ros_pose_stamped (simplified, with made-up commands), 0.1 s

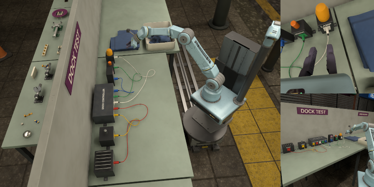R 381 -672 169, 63 -49 -60, -62 -78 -1, 26. Base. Camera 1162 559 1297, -37 -52 -77, -78 62 -5
pose: {position: {x: 0.3805, y: -0.6715, z: 0.1686}, orientation: {x: 0.844, y: -0.296, z: 0.423, w: 0.145}}
gripper: {position: 0.0260}
base: {forward: 0.0000, left: 0.0000, turn_left: 0.000}

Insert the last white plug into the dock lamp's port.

finished: true
